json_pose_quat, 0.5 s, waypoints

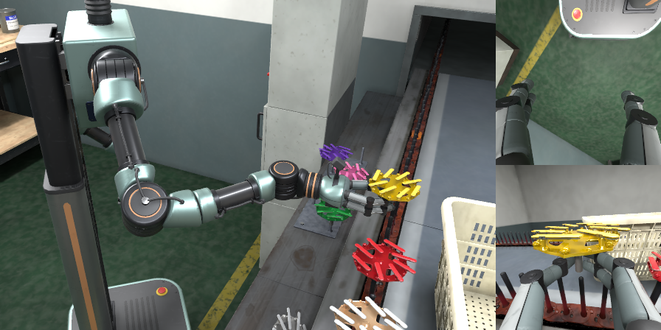R 606 -603 1147, 84 -55 0, -55 -84 0, 8, tips 0 -13 145, 12 12 146, -12 12 146. L 99 302 619, 10 7 -99, -99 3 -10, 126, tips 0 75 146, 12 -74 147, -12 -74 147. Base. Camera 68 -1285 1714, 26 82 -52, 96 -29 3
{"right": {"position": [0.606, -0.603, 1.147], "rotation": [0.200, 0.679, -0.202, 0.677], "gripper": 0.008, "thumb": [0.000, -0.013, 0.145], "index": [0.012, 0.012, 0.146], "middle": [-0.012, 0.012, 0.146]}, "left": {"position": [0.099, 0.302, 0.619], "rotation": [0.061, -0.696, 0.715, -0.008], "gripper": 0.126, "thumb": [0.000, 0.075, 0.146], "index": [0.012, -0.074, 0.147], "middle": [-0.012, -0.074, 0.147]}, "base": [0.000, 0.000, 0.000]}

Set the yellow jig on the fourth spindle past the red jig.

{"right": {"position": [0.606, -0.605, 1.132], "gripper": 0.000, "thumb": [0.000, 0.002, 0.139], "index": [0.012, 0.001, 0.142], "middle": [-0.012, 0.001, 0.142]}}
